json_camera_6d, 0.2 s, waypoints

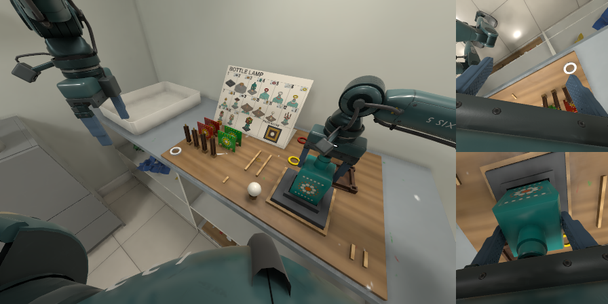R 251 49 425, 1 73 68, -81 -39 44, 80. L -285 -66 385, 0 74 67, -16 -66 73, 110. Base. Head 11 42. Camera 477, 0 -74 -68
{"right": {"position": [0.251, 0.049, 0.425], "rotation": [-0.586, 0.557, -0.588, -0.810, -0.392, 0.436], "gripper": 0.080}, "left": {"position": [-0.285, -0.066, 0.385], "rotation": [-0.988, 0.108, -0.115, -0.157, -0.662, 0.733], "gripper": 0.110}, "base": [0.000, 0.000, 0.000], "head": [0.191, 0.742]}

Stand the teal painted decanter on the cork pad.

{"right": {"position": [0.251, 0.055, 0.430], "rotation": [-0.589, 0.557, -0.586, -0.808, -0.398, 0.433], "gripper": 0.070}, "left": {"position": [-0.285, -0.066, 0.384], "rotation": [-0.987, 0.113, -0.115, -0.161, -0.657, 0.736], "gripper": 0.110}, "base": [0.000, 0.000, 0.000], "head": [0.191, 0.742]}
